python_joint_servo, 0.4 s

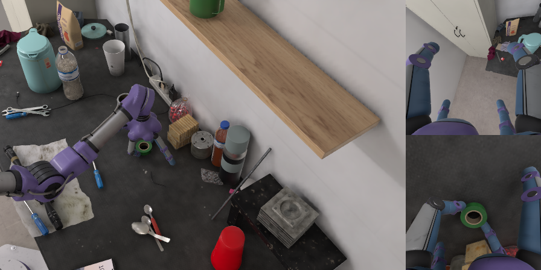R joints 41 7 65 55 -134 40, 698 -330 17, 0 0 -100, 99 11 0, 55, tips 0 -38 178, 133 0 167, 0 38 177, -134 0 168. L joints 52 131 109 -105 116 -84, 319 555 712, 59 33 -73, 58 -81 10, 195, tips 0 110 179, 110 0 179, 0 -110 179, -110 0 179. Camera 69 -1024 1268, 52 35 -78, 63 -77 7
right.servo_j([0.713, 0.127, 1.128, 0.966, -2.336, 0.700])
right.gripper.move(0.055)
right.move_thumb(0.000, -0.038, 0.178)
right.move_index(0.133, 0.000, 0.167)
right.move_middle(0.000, 0.038, 0.177)
right.move_ring(-0.134, 0.000, 0.168)
left.servo_j([0.901, 2.282, 1.904, -1.838, 2.025, -1.472])
left.gripper.move(0.195)
left.move_thumb(0.000, 0.110, 0.179)
left.move_index(0.110, 0.000, 0.179)
left.move_middle(0.000, -0.110, 0.179)
left.move_ring(-0.110, 0.000, 0.179)

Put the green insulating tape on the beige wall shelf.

right.servo_j([0.717, 0.129, 1.135, 0.985, -2.354, 0.718])
right.gripper.move(0.041)
right.move_thumb(0.000, -0.020, 0.170)
right.move_index(0.120, 0.000, 0.175)
right.move_middle(0.000, 0.011, 0.165)
right.move_ring(-0.127, 0.000, 0.172)
